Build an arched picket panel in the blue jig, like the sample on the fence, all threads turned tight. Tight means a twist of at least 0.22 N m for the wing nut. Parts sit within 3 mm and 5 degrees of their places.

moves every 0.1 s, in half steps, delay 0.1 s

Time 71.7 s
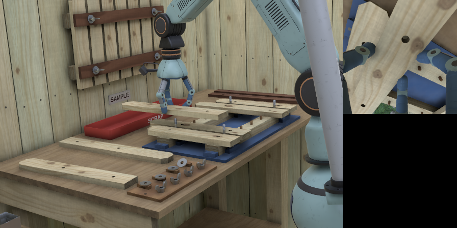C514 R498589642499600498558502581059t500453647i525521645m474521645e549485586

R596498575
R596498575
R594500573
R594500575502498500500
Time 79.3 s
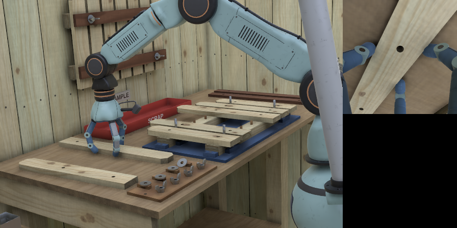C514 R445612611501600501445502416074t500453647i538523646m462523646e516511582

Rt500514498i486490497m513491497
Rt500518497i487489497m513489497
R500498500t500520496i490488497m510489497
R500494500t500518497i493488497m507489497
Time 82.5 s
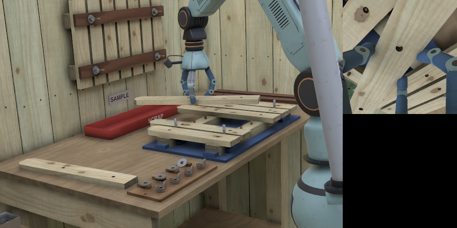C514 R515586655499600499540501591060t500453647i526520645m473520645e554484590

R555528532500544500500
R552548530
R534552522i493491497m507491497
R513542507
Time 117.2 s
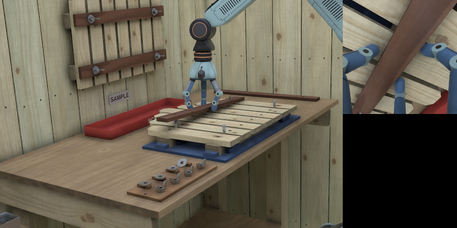C514 R517596664495600495419499559063t500460647i535520646m466520647e592490645

Rt500501500i499500500m501499500
Rt500505499i494497499m506497499
Rt500501500i499500500m501500500
Rt500504499i495497499m505497499
Rt500508498i492495498m508495498
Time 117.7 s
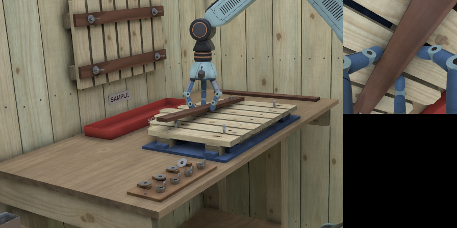C514 R517596664495600495419499559056t500463646i531518646m469518646e592490645

Rt500510497i489493496m512493496
Ri491494497m509494497
Rt500512497i493493498m507493498
R500498500i496493499m504493499
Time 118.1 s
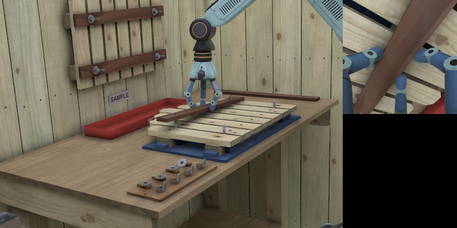C514 R517596664495600495419499559046t500465646i524517644m477516645e592490646

R500494500t500513497m503492499
R500488500t500511497i497492498
R500484500
R500476500i497491498m502491498
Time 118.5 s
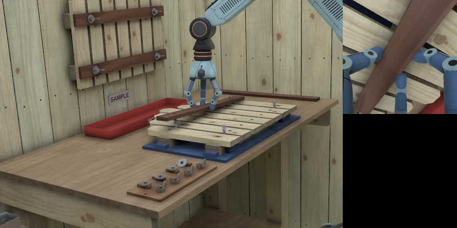C514 R517594664495600495419499559045t500465646i523516645m477516645e593489645

R500468500500500498500
R498466500502500494500
R498472500503500492500i499492498m502491498
R498476500503500490500
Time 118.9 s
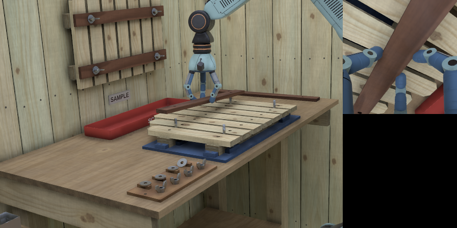C514 R517588664498600496419500559045t500464646i523515645m476515645e593488644

R500480500503500492500
R500490500502500496500
R500496500i500491499m501491498
hold
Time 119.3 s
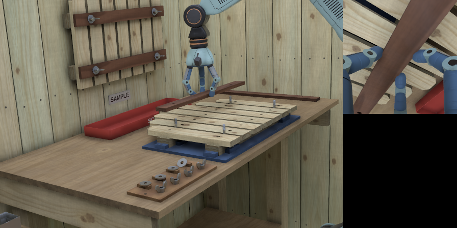C514 R517585664502600498419503559045t500464646i524515645m476515645e593489644

hold
R498508498498498494500
R498516496497496492500t500513497m500492499
R496528498498498494500
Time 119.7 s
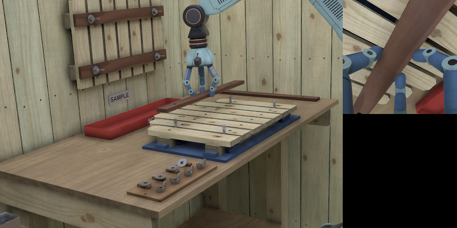C514 R517586664505600497419506558045t500464646i524515645m476515645e590491645

R500534498
R500524500
R500508500
hold
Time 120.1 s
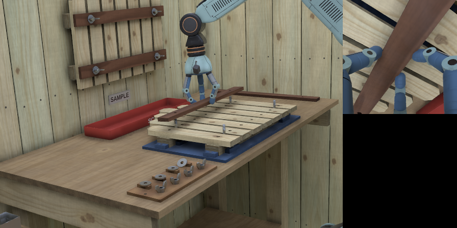C514 R517591664507600496418508557046t500463647i524514645m476515645e588493645

hold
hold
R502504500502500504500
R502508500505500510500
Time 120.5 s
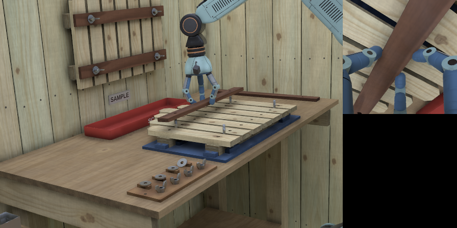C514 R517592664506600497418507557046t500463647i524514645m476515645e589492645

R502506500505500508500
R502504500
R498506500
R496504502
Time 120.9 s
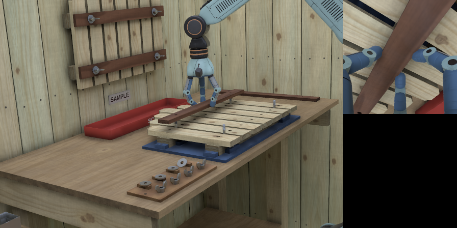C514 R517593664502600499418503558046t500463647i524514645m476514645e590491645

R496504502
R500506500
R502508500
R502510500
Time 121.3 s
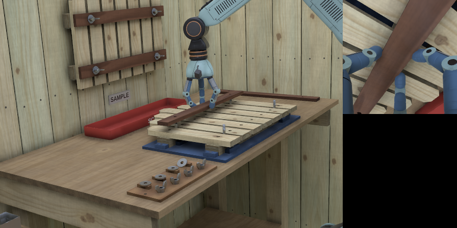C514 R517595664502600499418503558045t500463647i524514645m476514645e589492645

R502510500i493496497m507496497
R500510500
R500510500
R500510500t500512497i496493498m504493498
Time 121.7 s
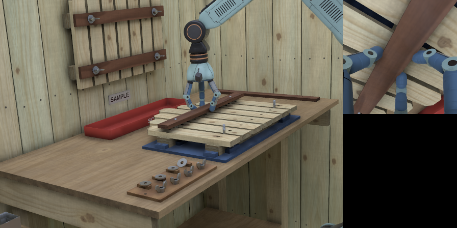C514 R517597664502600499418503558043t500465647i521516644m479516644e588493645

R500512500
R500512500
R500508500
Ri498492498m502492498
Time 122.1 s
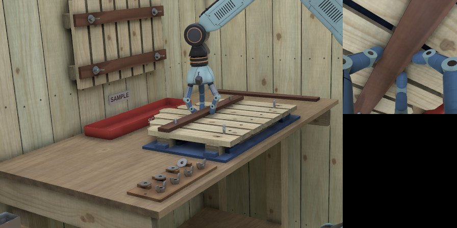C514 R517600664502600499418503558043t500465647i521516644m479516645e587493645

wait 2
Rt500508498i498495499m502495499
Rt500502500i500499500m500499500
Rt500499500i501501500m499501500
Rt500497500i503502500m497502500
hold
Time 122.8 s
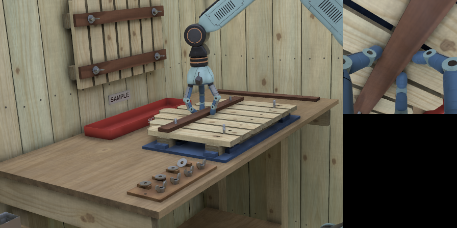C514 R517600664502600499418503558046t500462647i522517644m478517645e587493645

hold
R500496500t500502500i504501501m496501501
R500482500i505500501m495501501
R502466506500502500500t500496500i511504502m488504502
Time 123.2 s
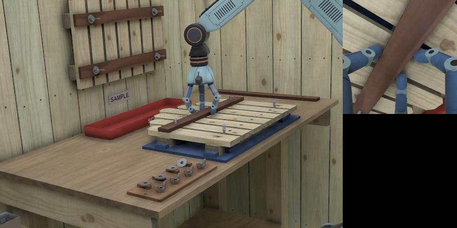C514 R517598664502600499418503558052t500462647i526518645m474518645e588493645

R514456523500508500500t500495499i510504501
R528458546500518502500i508503501
R548476575500530500500m496501500
R559494596500536500500
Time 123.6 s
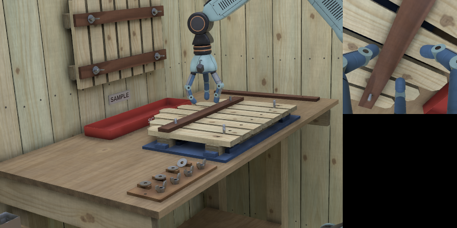C514 R523590674502600498427502568068t500457646i536521647m464521647e594489647

R566500605500540500500
R566498605502542500500
R568500607502542500500
R566502607502540500500
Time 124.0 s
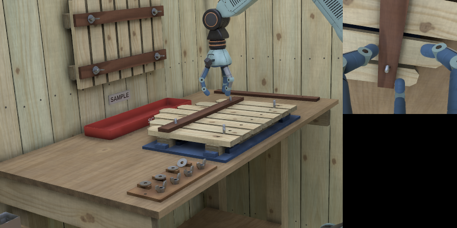C514 R538590698500600498452502588069t500457646i537521647m463521647e600488655

R566500607502540498500
R568500607502542498500
R568500607502542500500
R568502607502542500500
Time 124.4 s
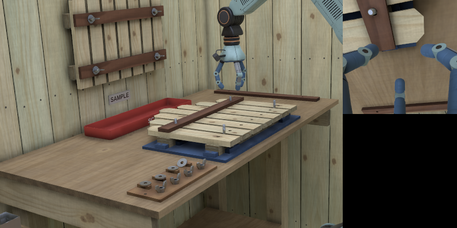C514 R552590722500600498481502598069t500457646i537521647m463521647e603490664

R566500607502542500500
R566500607502542500500
R566500607502542498500
R566500605502540498500
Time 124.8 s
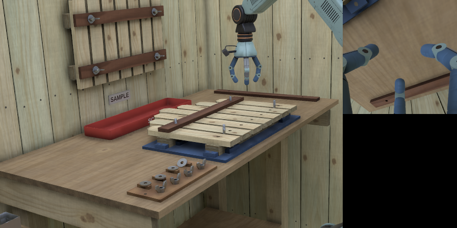C514 R567590745500600498514502599069t500457646i537521647m463521647e606496676

R568502607502540500500
R568506607502542500500
R564520604502540500500
R559536596502536498500
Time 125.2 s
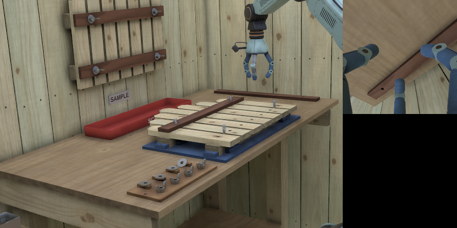C514 R581592769499600499544501590069t500457646i537521647m463521647e611508692

R545554571502528498500
R532564550502520500500
R516558525
R505542508502502500500
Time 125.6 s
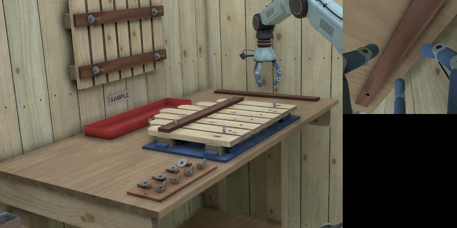C514 R589604781500600499557501582069t500457646i537521647m463521647e614520701

R500522500
hold
hold
R500512500
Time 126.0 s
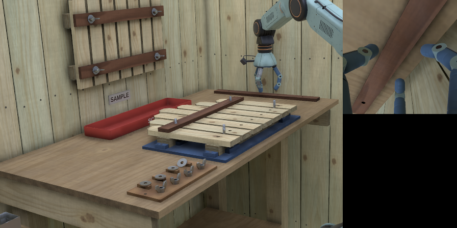C514 R589607781500600500557500582069t500457646i537521647m463521647e613521702

R500526500
R500530500
R500524500
R500514500
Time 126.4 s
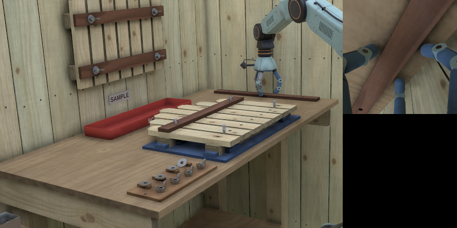C514 R589612781500600500557500582069t500457646i537521647m463521647e613523703

hold
hold
Rt500505500i496498500m504498500
hold
R500502498500500500500
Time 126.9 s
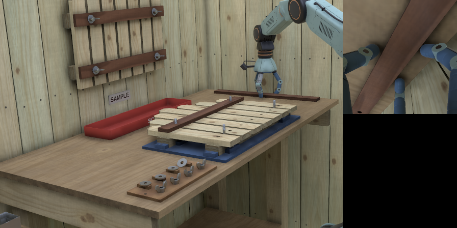C514 R589612781500600500557500582065t500461646i535520646m464520647e613523703

Rt500504500i496498500m504498500
R498502500t500501500i499499500m501499500
Rt500504499i495497499m506496499
Rt500508498i490494497m511494497
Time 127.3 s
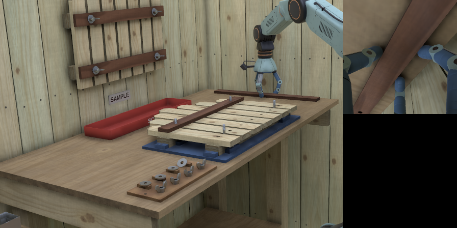C514 R589612781500600500557500582059t500463646i532519646m467519646e613523703

R500502500t500510497i487492496m513492496
Rt500509498i490493497m509494497
Rt500512497i493493498m506493498
Ri496493499m504493499
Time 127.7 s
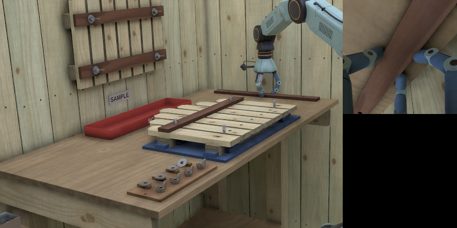C514 R589613781500600500557500582046t500466646i524517645m475517645e613523703

R500498500i497493499m503493499
R500494500t500511498i498492499m503492499
R500478500
R500458500i498491498m502492498
R497436492500498500500
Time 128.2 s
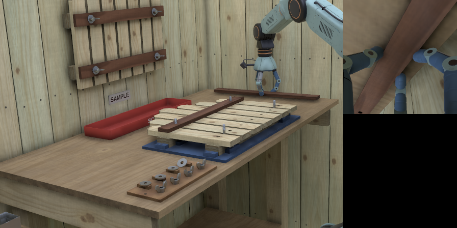C514 R589608781500600500557500582046t500465647i524516645m476516645e613521702

R495418482500494500500
R489418457500486500500i498492498m501492498
R481426431500478500500
R475446410498472500500t500512496i499492498m500492499
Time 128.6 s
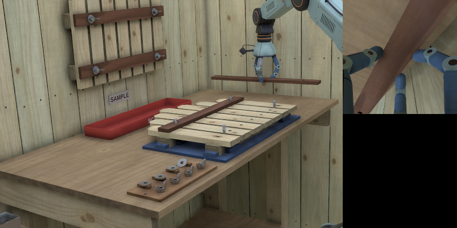C514 R586591772500600501549500587046t500464647i524515645m475515645e613507692

R472466400498468500500t500512497i494495498m506495498
R472486398498466500500
R472496394498466500500
R470498394498468500500
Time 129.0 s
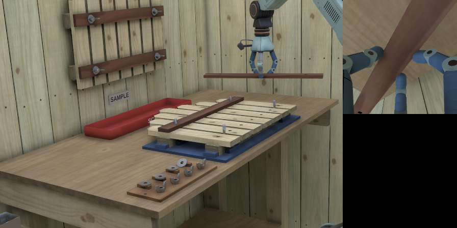C514 R580587749499600500525500597045t500465647i522516645m477516645e612492675

R470498394498466500500
R470498392498466500500
R472498394498466500500
R472498394498466500500
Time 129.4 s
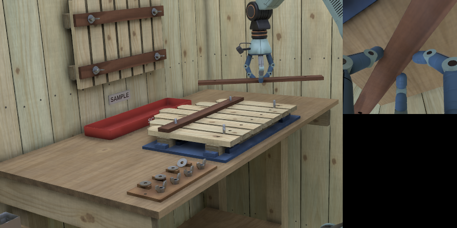C514 R574587725500600500499500600044t500465647i522517645m477516645e613483660

R472498396498466500500
R470498394498466498500
R470500394498468498500
R470500396498468500500
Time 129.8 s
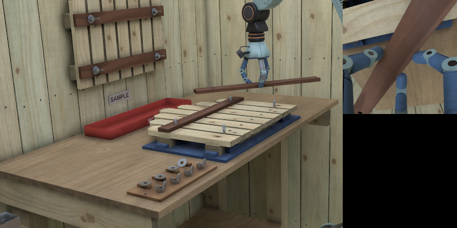C514 R568587702501600500473500596044t500465647i522517645m477516645e616478648

R472498394498466500500
R472498392496466500500
R470498392496466500500
R470500394498466500500
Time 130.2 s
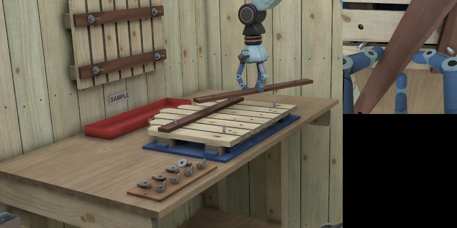C514 R562587678501600499449501586044t500465647i522517645m477516645e620475639

R470500394498466500500
R470498394498466500500
R470498394498466500500
R470500400496468500500
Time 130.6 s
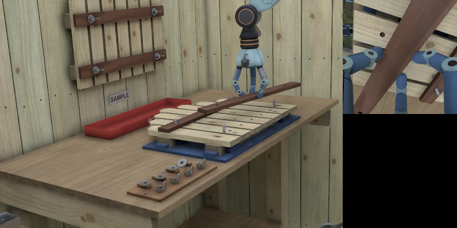C514 R556587654501600500429501570044t500465647i522517645m477516645e622474636

R473504408496472500500
R481516435498480500500
R491526467498490500500
R495518486498496500500
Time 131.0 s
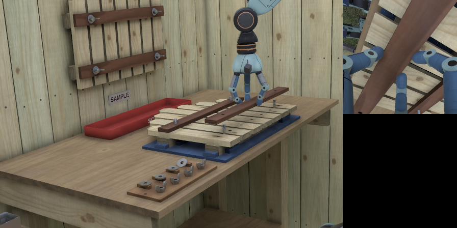C514 R552590640501600499418502558044t500465647i522517645m477517645e619474635

R498506496
hold
hold
hold
R500502500
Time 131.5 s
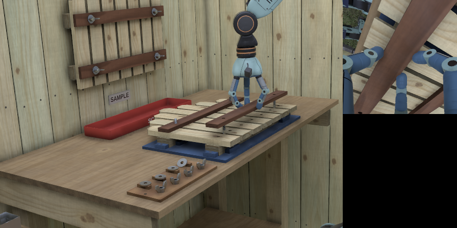C514 R552591639501600499418502558044t500465647i522517645m477517645e618475635

R502506500
R502506498
R500504500
R500504500
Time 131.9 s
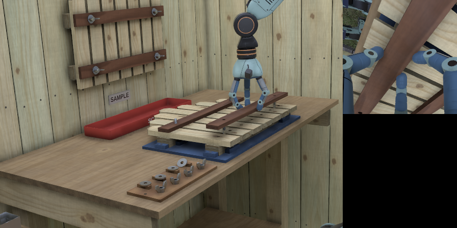C514 R552592639501600499418502558044t500465647i522517645m477517645e618475635

R500504500
R498502500
R498502502
R498506502
